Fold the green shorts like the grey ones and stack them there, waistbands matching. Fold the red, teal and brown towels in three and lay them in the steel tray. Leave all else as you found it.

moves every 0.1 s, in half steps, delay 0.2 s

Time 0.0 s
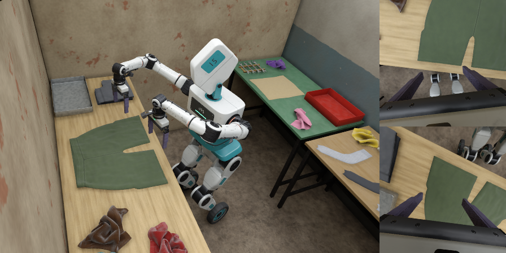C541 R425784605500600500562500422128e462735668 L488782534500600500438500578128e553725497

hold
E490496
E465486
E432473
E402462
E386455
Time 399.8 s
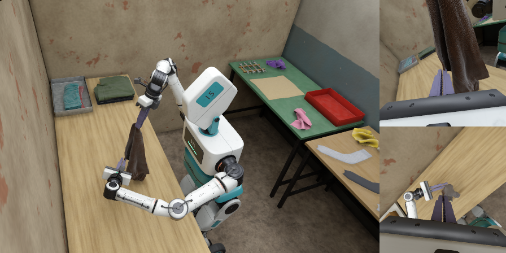C541 R467727498468594487545527585005e493690577 L447788499501531595597523491004e520774421

hold
hold
hold
hold
hold
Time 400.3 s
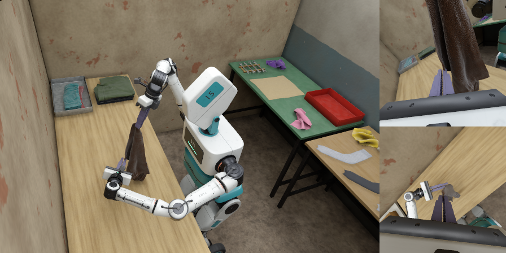C541 R467727498468594487545527585005e493690577 L448788499501531595597523491004e520775420

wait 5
R499498502502494501500 L505498493497500501500
R499496502504488502500 L508496486494498499500
R497494501505482504500 L511492479490496498500
R497492501507476505500 L517490475486496496500e518476468
R497492501508472506500 L520488467484496497500e519468465
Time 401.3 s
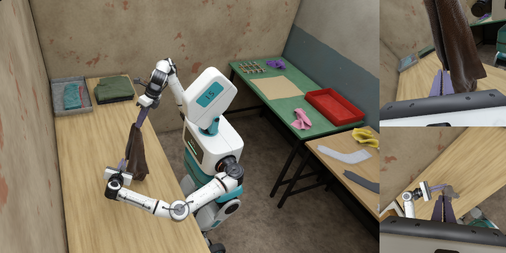C541 R467726498468594487539526588005e493691577 L449788497500534594597522492004e521774419

R495492502510468507500 L522486464482494497500e522466464
R493492501512468507500 L520484463482494497500e525468467
R493490501512468507500 L518482464482494497500e520466474
R492490499510468507500 L518480464482494497500e522462475
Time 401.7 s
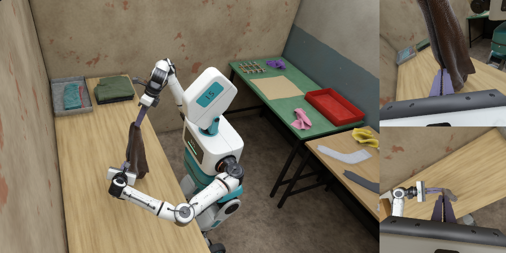C541 R466725498467593486517521596005e491691577 L453785489497546589598519493004e526768411

R491492501511468505500 L518480464482492497500
R491492501513468506500 L517478466484492497500
R490492498512468507500 L517476466484494497500
R490494498510468507500 L515476465481494498500
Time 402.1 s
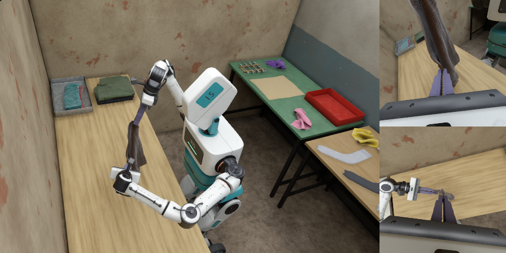C541 R464723498467593486492512599005e490693575 L457780482493557582599516497004e531760405

R489494500510468507500 L512476466481492498500
R488494502510468507500 L512476466483490499500
R489494500510468507500 L512474466484492497500
R488494497512468507500e494498498 L510474467484492497500
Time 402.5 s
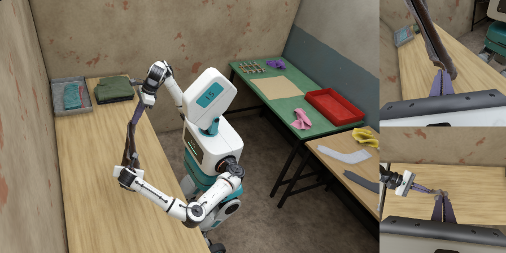C541 R462721498465593485468503595005e488694574 L460775474489568572599515501004e535753402

R487496499512468507500e494498498 L509474469483490499500
R487498499512468507500e493504497 L511474470483490499500
R486498498512468507500e493506495 L509474469483490499500
R486496496512468507500 L506472470482490501500
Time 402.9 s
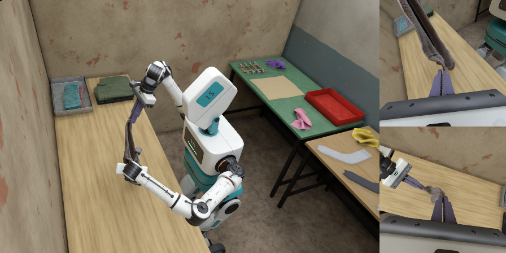C541 R459720498464592485446493584005e486694574 L462769467485577562599515506004e538745400

R486498498512468507500 L507472468482490501500
R486500498512468507500 L506472470485490500500
R486500498512468507500 L506472470485490500500
R484500497512470507500 L504472471484490502500e513464506
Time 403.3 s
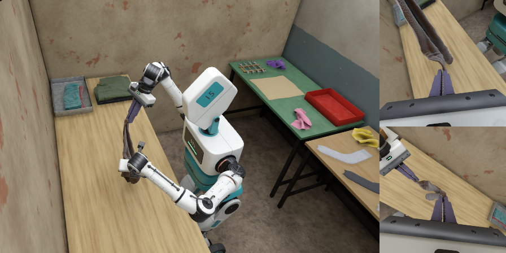C541 R456720497463592485429483569005e485696573 L464764461481583552598516511004e541738400

R484500497512470507500 L504470471484490502500
R485500496512468507500 L503470473484490502500
R485502496513468506500 L503470473484488502500
R484504497512468507500 L500470474484488502500
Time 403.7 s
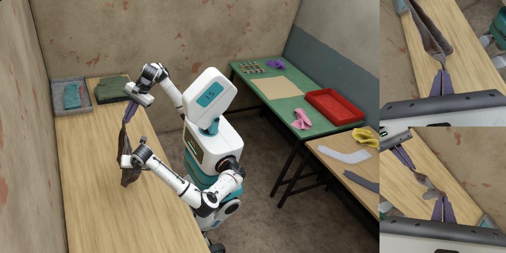C541 R452720497462591484415472545005e483697572 L465756453476589538597519517004e543730401

R484504497512468507500 L500470474484490502500
R482504497512470507500 L499468476483490504500
R483504495512470507500 L498468475483488504500
R483504495512468507500 L498468475485488504500
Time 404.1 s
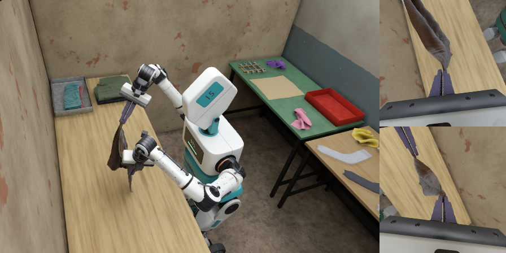C541 R449721496461591483409465520005e481699571 L465750447472593525595523523004e545724404

R480504496514468508500 L497466477485490504500
R480506496514468508500 L496466479485488504500
R482506497512470507500 L494466478484488506500e505470519
R480506496512470507500 L494466478484490506500e507470518
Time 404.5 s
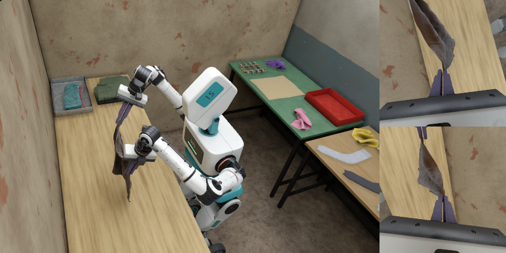C541 R444722495460590483409459494005e479700570 L465742442467594511592529528004e545719407

R480506496514470508500 L493464482485490504500
R480508496510476507500 L491462481484488506500
R480508496507486505500 L488462482484488506500
R480508496503494503500 L489464485486488507500
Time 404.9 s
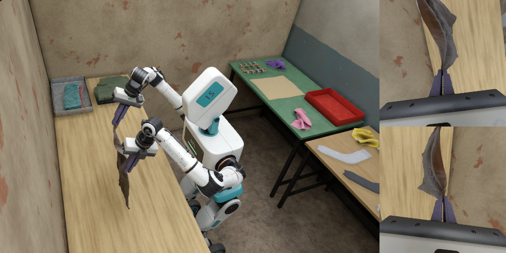C541 R440723494459589483416455470005e477702569 L463734437463593497588536532004e546712411

R483506495 L489468489488490508500
R486504496 L491474490491494505500
R491504496 L493482495492496503500
L497490497
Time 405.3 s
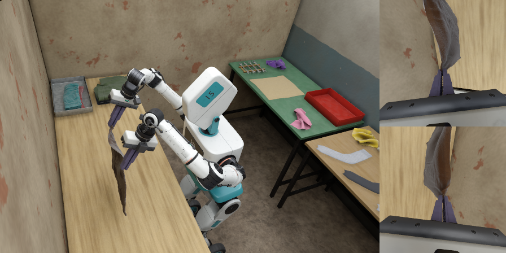C541 R436725493458589483418455465005e475703568 L461727434459590485583544535004e545708416

hold
hold
hold
hold
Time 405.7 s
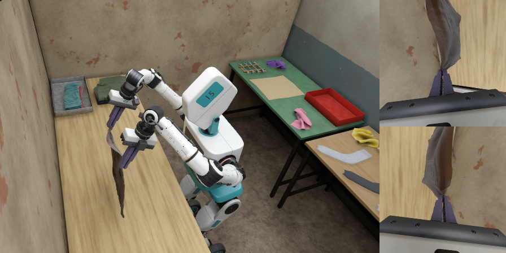C541 R435725493458589483418455465005e475704568 L460725434458589482582546535004e545706418

hold
hold
hold
hold
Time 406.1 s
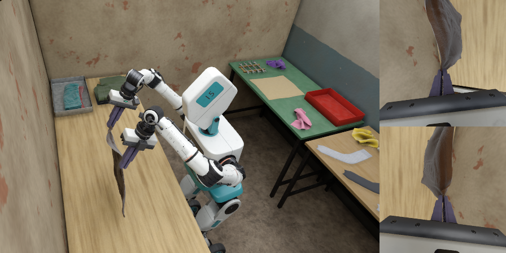C541 R435725493458589483418455465005e475704568 L460725434458589482582546535004e545706418

hold
hold
R500500500500498500500
hold
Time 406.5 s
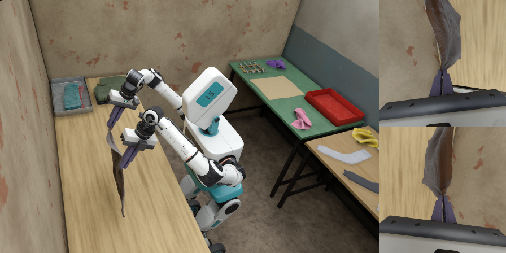C541 R435725493458589483418454465005e475704568 L460725434458589482582546535004e545706418

hold
hold
hold
hold
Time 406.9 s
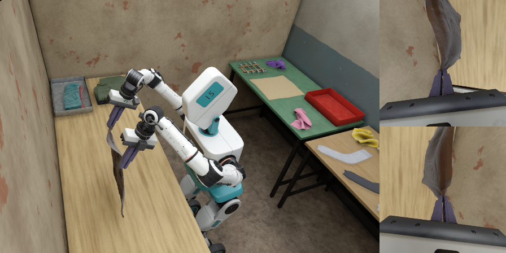C541 R435725493458589482418455465005e475704568 L460725434458589482582546535004e545706418

hold
hold
hold
hold
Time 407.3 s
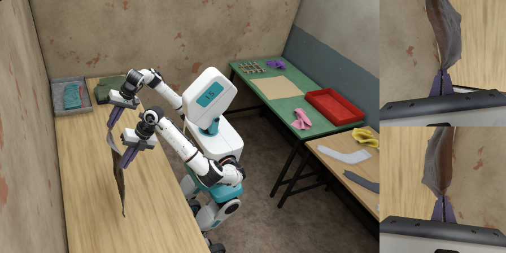C541 R435725493458589482418455465005e475704568 L460725434458589482582546535004e545706418

hold
hold
hold
hold
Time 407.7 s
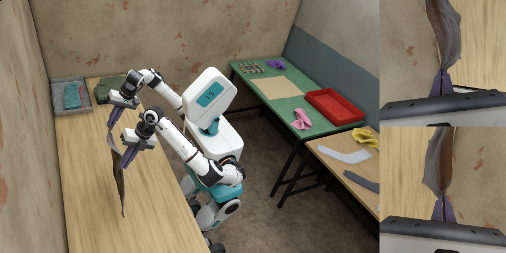C541 R435725493458589482418455465005e475704568 L460725434458589482582546535004e545706418

hold
hold
hold
hold
